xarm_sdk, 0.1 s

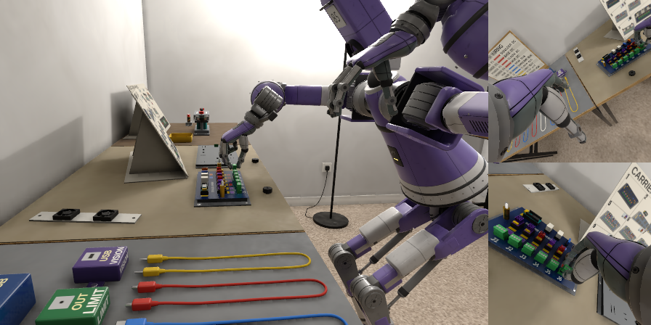R 561 -12 50, 0 0 -100, 100 3 0, 8, tips 15 35 124, 24 58 125, 6 57 125, -10 44 55. L 348 367 259, 0 0 -100, -100 0 0, 96, tips 15 12 123, 21 -106 124, 4 -106 125, -13 -107 122. Base. Camera 634 942 317, -10 -96 -26, -99 10 1
right.set_servo_cartesian([560.5, -12.1, 50.1, 179.9, -0.1, 91.5])
right.set_gripper_position(68)
right.move_thumb(15.3, 34.7, 124.1)
right.move_index(23.6, 58.0, 124.8)
right.move_middle(5.7, 56.9, 125.0)
right.move_ring(-10.0, 43.6, 55.4)
left.set_servo_cartesian([348.2, 367.4, 259.2, 179.9, 0.1, -90.1])
left.set_gripper_position(850)
left.move_thumb(15.1, 12.3, 123.0)
left.move_index(21.1, -105.7, 124.2)
left.move_middle(3.9, -106.4, 125.1)
left.move_ring(-12.5, -106.9, 121.5)
base.move(0.0, 0.0, 0.0)

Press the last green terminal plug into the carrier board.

right.set_servo_cartesian([560.5, -12.1, 48.1, 179.9, 0.0, 91.3])
right.set_gripper_position(0)
right.move_thumb(16.3, 53.2, 117.2)
right.move_index(22.1, 50.0, 122.3)
right.move_middle(5.7, 46.9, 120.5)
right.move_ring(-10.0, 42.6, 56.4)
left.set_servo_cartesian([348.5, 367.2, 259.2, 179.9, 0.1, -90.1])
left.move_thumb(15.1, 12.0, 123.1)
left.move_middle(4.0, -106.5, 125.0)
base.move(0.1, 0.1, 0.0)
